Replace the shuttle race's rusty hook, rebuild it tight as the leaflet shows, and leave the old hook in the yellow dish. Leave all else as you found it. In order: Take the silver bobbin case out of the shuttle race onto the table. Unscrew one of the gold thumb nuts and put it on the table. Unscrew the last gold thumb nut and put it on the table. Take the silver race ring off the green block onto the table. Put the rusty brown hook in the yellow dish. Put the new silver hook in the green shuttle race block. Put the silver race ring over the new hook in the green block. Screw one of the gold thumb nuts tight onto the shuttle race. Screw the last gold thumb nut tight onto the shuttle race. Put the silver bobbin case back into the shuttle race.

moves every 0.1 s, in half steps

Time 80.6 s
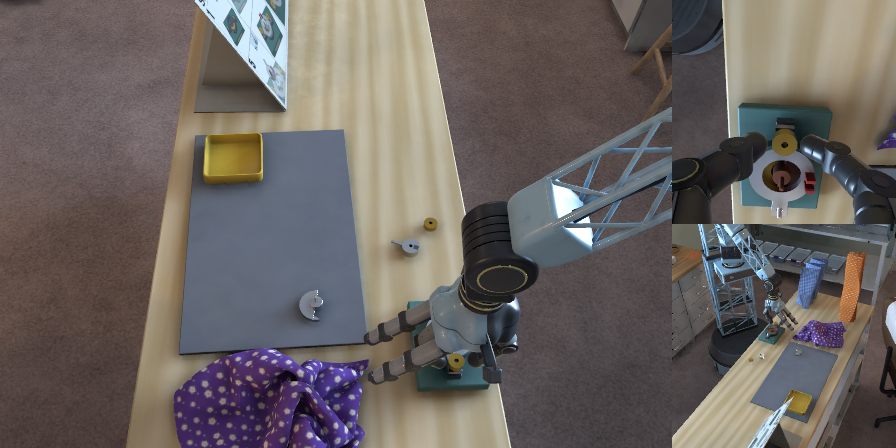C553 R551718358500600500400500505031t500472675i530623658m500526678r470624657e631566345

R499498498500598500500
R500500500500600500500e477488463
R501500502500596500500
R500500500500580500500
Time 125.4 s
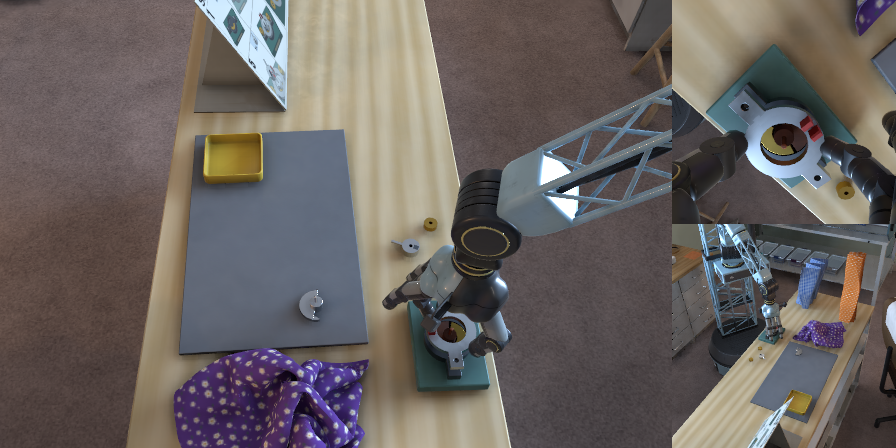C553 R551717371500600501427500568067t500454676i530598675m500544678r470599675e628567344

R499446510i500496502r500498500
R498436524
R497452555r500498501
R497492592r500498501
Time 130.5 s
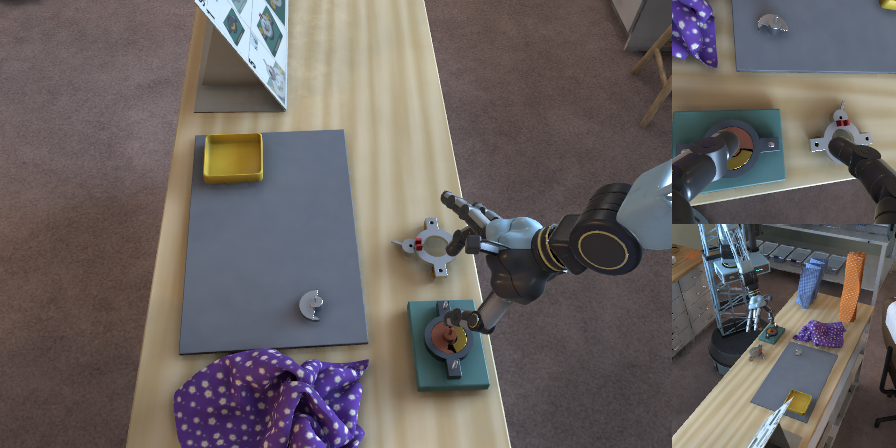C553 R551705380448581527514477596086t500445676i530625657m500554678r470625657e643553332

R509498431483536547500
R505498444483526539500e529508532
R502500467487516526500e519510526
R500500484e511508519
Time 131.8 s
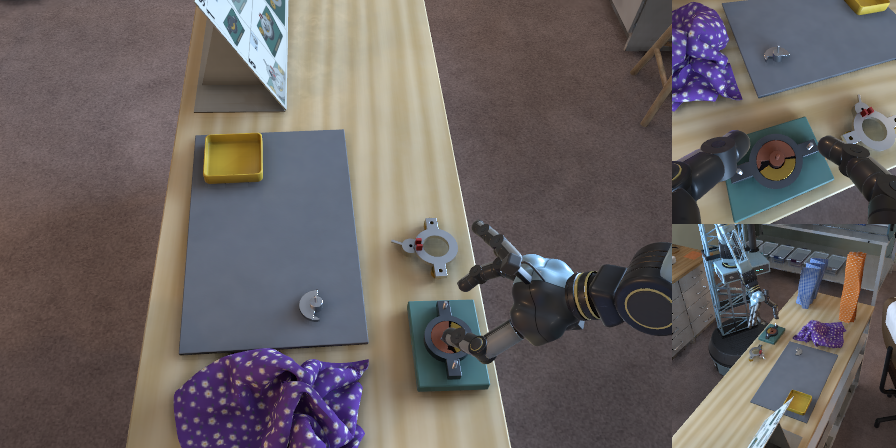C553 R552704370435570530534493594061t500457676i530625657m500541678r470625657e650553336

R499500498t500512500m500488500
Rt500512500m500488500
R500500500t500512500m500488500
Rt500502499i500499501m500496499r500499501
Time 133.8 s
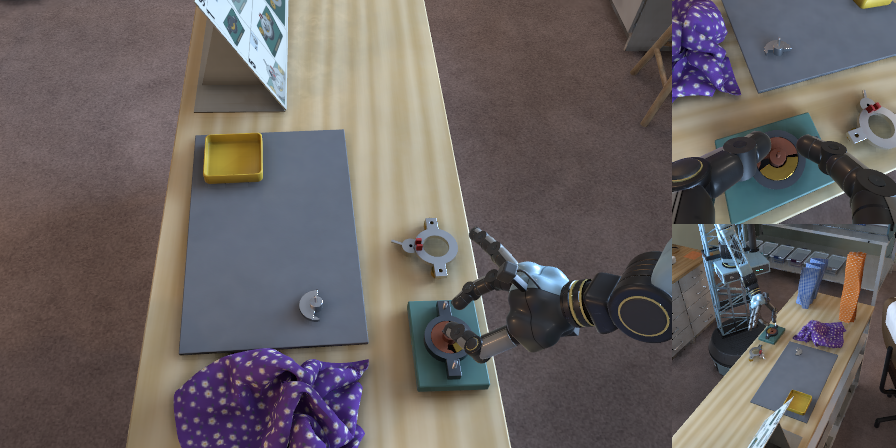C553 R552709370435570530534493594023t500475675i530625657m500522678r470625657e647557340

R499514498
R500516500
R500514500
R500514500
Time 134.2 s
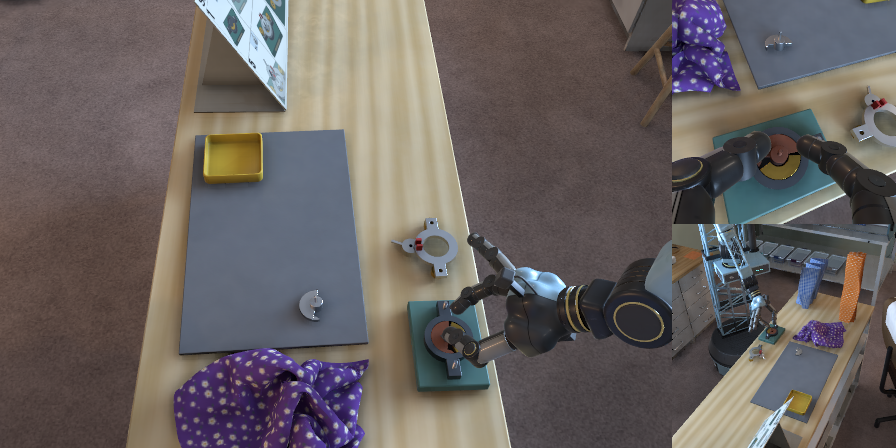C553 R552712369435570530534493594023t500475675i530625657m500522678r470625657e645559343

R500516500
R500516500
R500516500
R500516500
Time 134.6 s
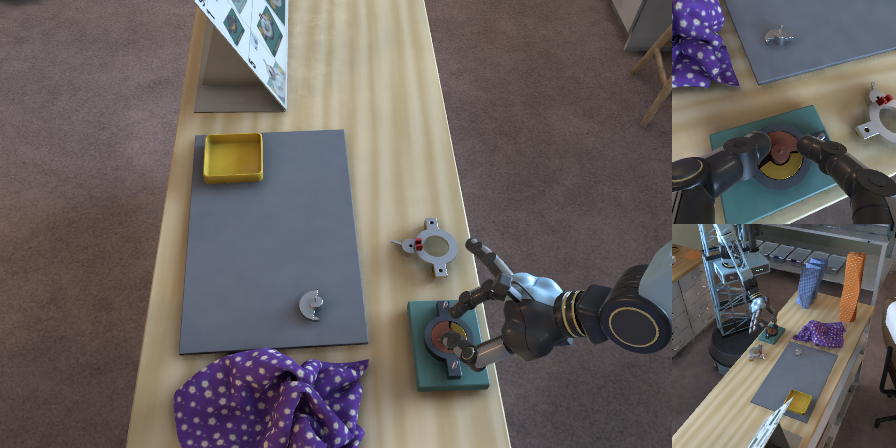C553 R552715369435570529534493594023t500475675i530625657m500522678r470625657e642561346

R500518500
R500518500
R500514500
hold
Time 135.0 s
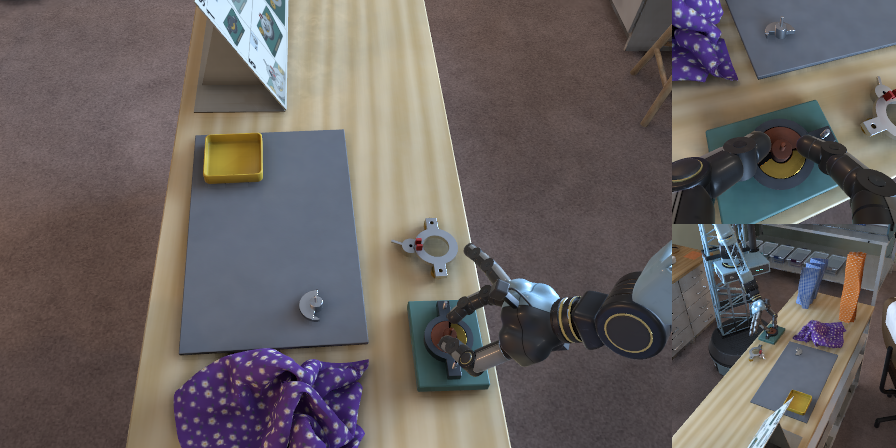C553 R552719369435570529534493594023t500475675i530625657m500522678r470625657e640564348

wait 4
R502500499
hold
hold
hold
Rt500502500m500498500
Rt500504500m500496500
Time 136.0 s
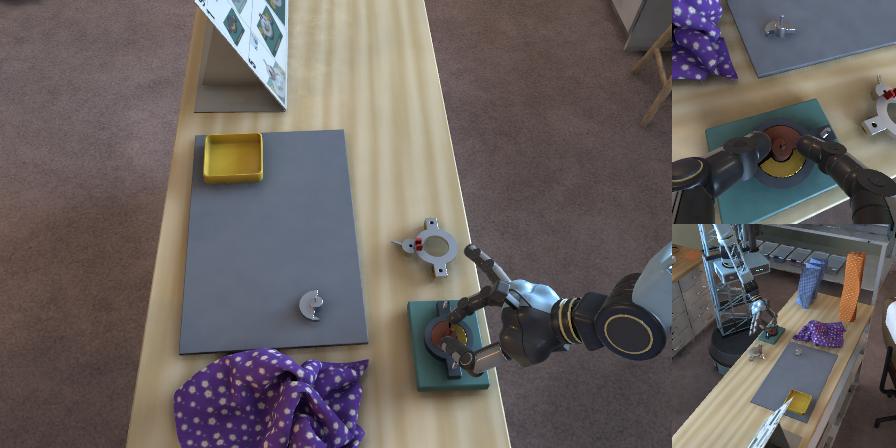C553 R552720369435570530534493594022t500476675i530625657m500522678r470625657e640564348

hold
Rt500504500m500496500
Rt500504500m500496500
Rt500504501m500496501
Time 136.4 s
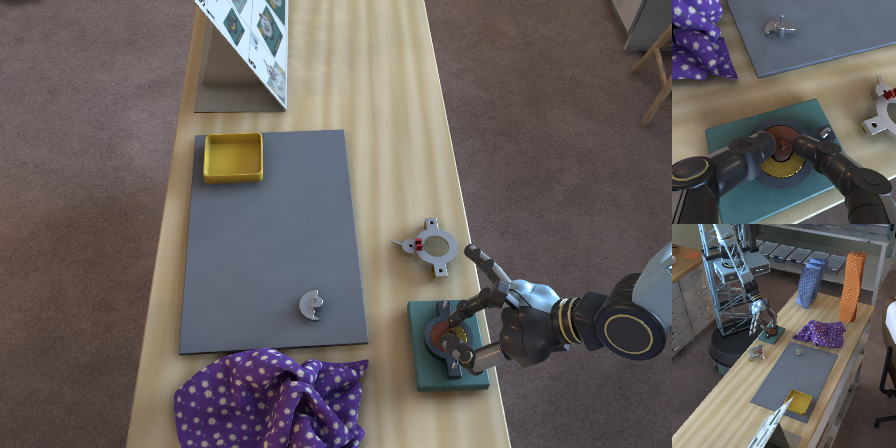C553 R552720369435570530534493594014t500480675i530625657m500517678r470625657e640564348

Rt500504500m500496500
Rt500504500m500496500
Rt500499500m500495500
Rm500495500
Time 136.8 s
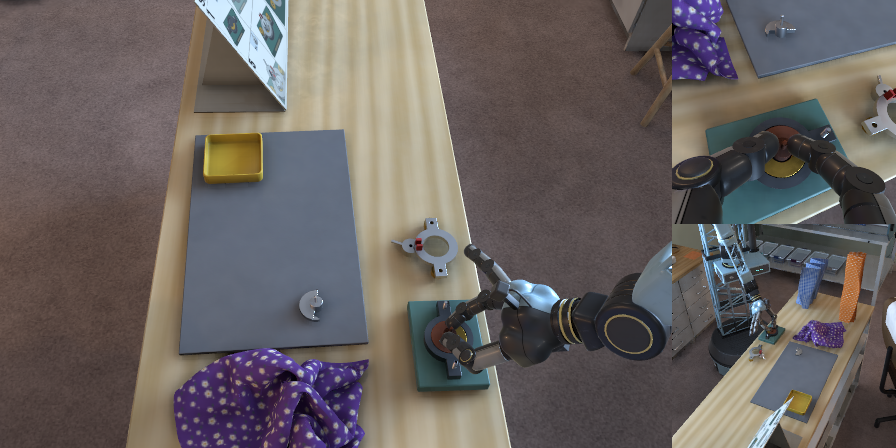C553 R552720369435570530534493594007t500482676i530625657m500512678r470625657e640564348

Rm500495500
Rt500503499i500499501m500497498r500499501
R500500500t500507498i500495504m500494497r500494505
Ri500493506r500493506
Ri500492506m500494497r500493506
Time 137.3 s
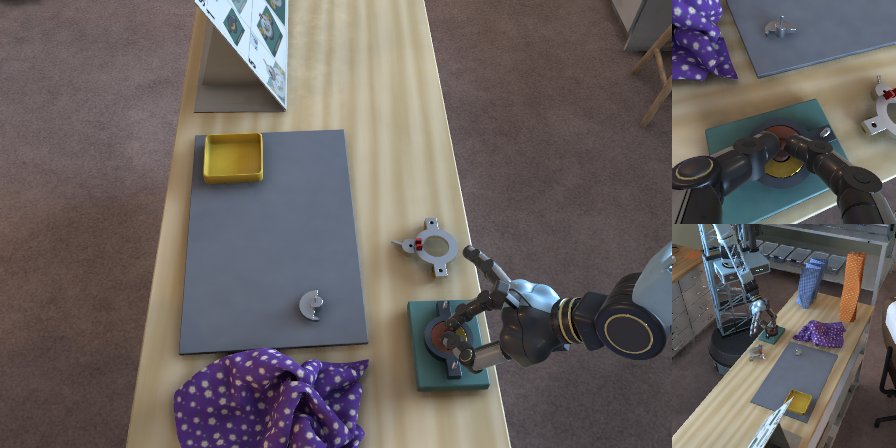C553 R552720369435570529534493594002t500484675i530621660m500510677r470621660e640564348

Ri500492506r500492506
Ri500492506m500493497r500492506
Ri500492505r500492506
Ri500492505r500492505
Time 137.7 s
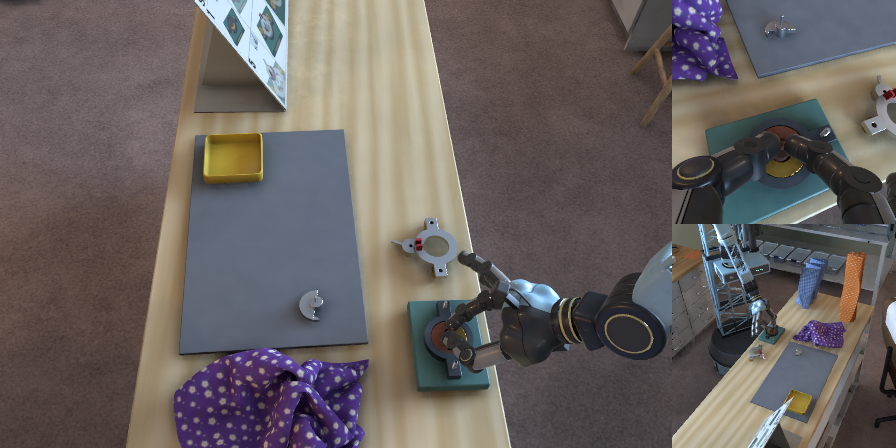C553 R552720369435570529534493594002t500485675i530612667m500510677r470612667e640564349

Ri500492505r500492505
R500492500
R500478500i500494504r500494503
R500464500i500493504
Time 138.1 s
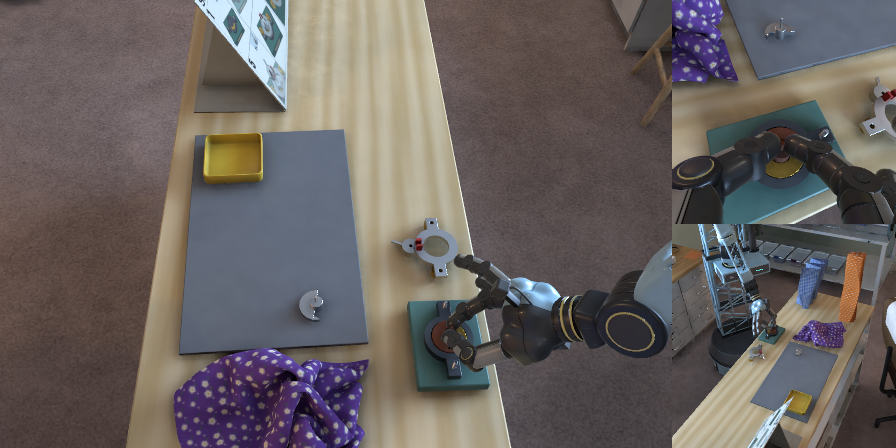C553 R552718369435570529534493594001t500485675i530605671m500510677r470605672e642563347

R500456500r500496502
R500462500t500504498i500495502m500493497r500496502
Rt500506498i500497502m500491496r500495502
R500496500t500507498i500497501m500490496
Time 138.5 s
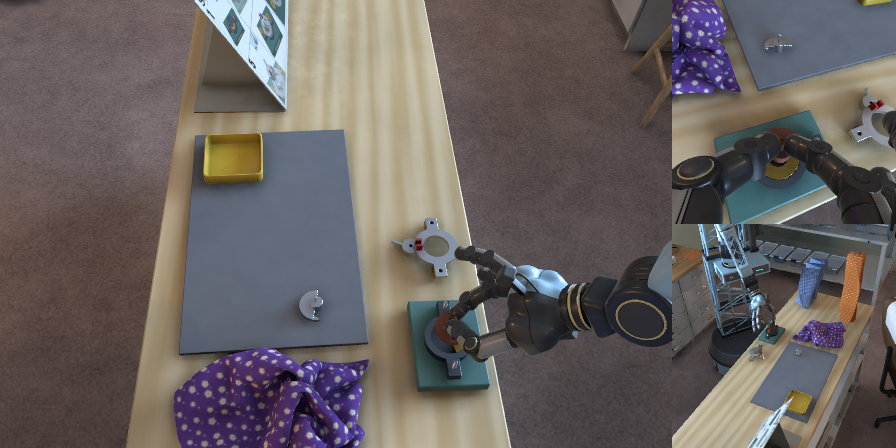C553 R552710369435570530535493594001t500485675i530598675m500510677r470599674e646558342

Rt500508497i500498501m500488494r500497501
Rt500508497i500498501m500486494
R495490507t500509496m500484492r500499501
R481476520
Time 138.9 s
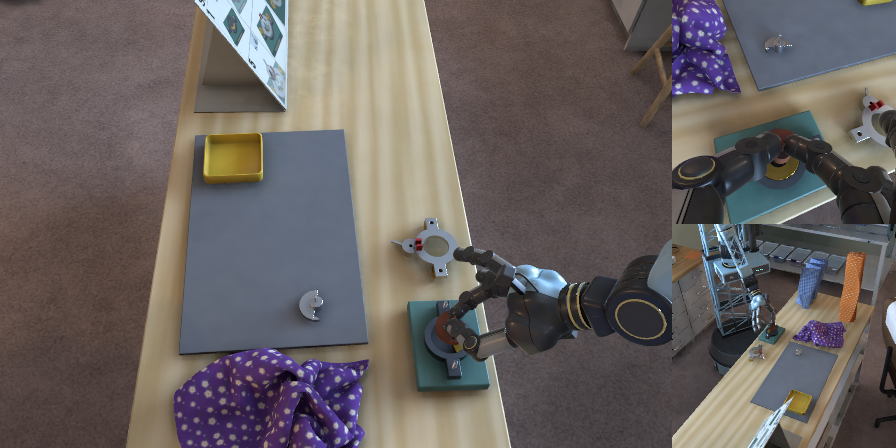C553 R551710370435570530534493594000t500486675i530596676m500509677r470596676e646557341

R463474540500502500500i500499500m500484493
R439486562500504500500
R423498578500504500500
R418502586503506501500
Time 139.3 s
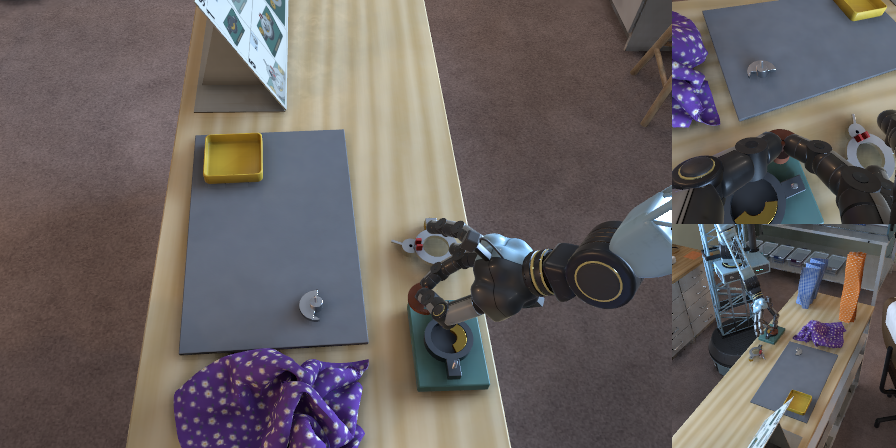C553 R542707380435570531536493593000t500486675i530594676m500509677r470595676e643560344

R419504585503506501500
R418506586
R418506586500506500500
R419504585501506502500
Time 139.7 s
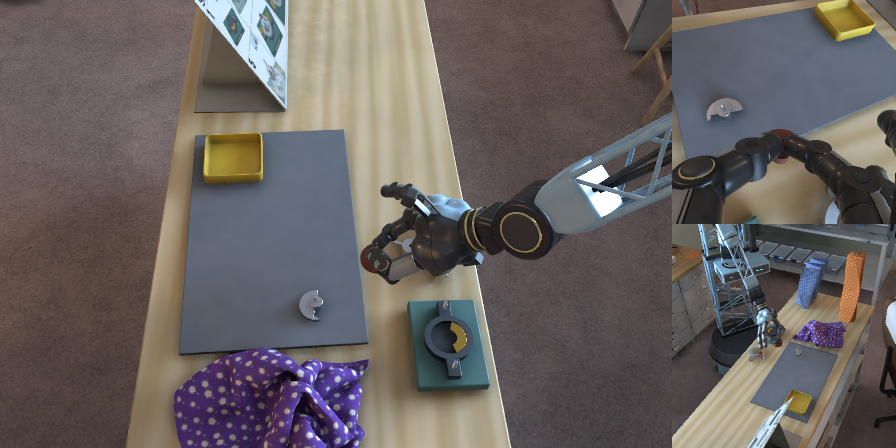C553 R524708400437570533539492592000t500486675i530594676m500509677r470595676e632569350

R421504579503506501500
R424504582
R424504577501504502500
R429504574501506502500
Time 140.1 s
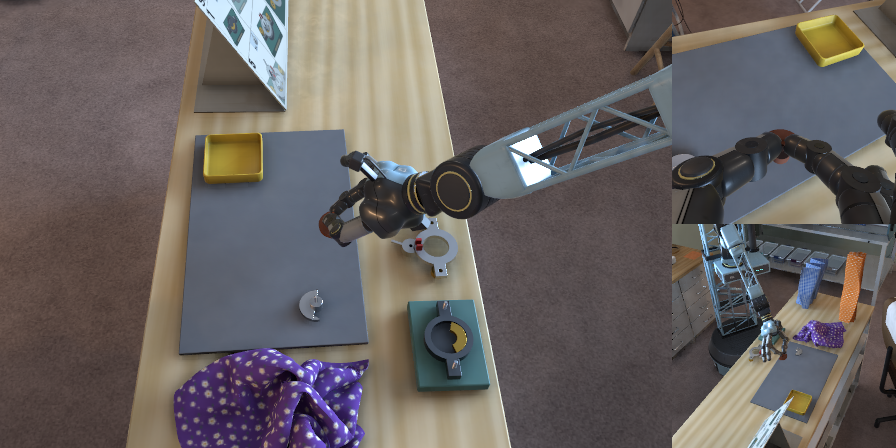C553 R505709419438570535542492590000t500486675i530594676m500509677r470595676e620580355

R432504571
R433502565501504502500
R439504567501506502500
R440504564
